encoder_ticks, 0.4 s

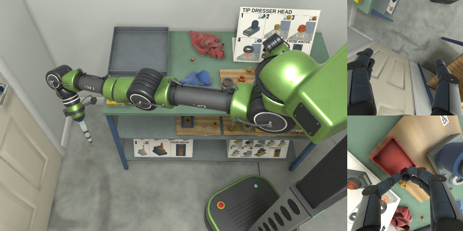R joints 1 6 88 -33 -75 -118, 535 -279 104, -2 4 -100, -50 87 4, 15, tips 0 -16 143, 12 14 145, -12 19 146. L joints 42 67 15 -27 -111 -45, 530 683 288, 0 0 -100, -100 0 0, 126, tips 0 75 145, 12 -74 147, -12 -74 147. Torso joints 820. Base. Camera -182 657 1369, 46 -25 -85, -47 -88 0
2059,2118,3051,1677,1192,708,15,0,-16,143,12,14,145,-12,19,146,2522,2810,2214,1738,781,1537,126,0,75,145,12,-74,147,-12,-74,147,820,0,0,2048

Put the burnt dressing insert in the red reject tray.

2099,2161,2886,1634,1259,833,0,0,-1,138,12,4,141,-12,3,141,2523,2809,2216,1738,781,1536,126,0,75,145,12,-74,147,-12,-74,147,820,0,0,2048
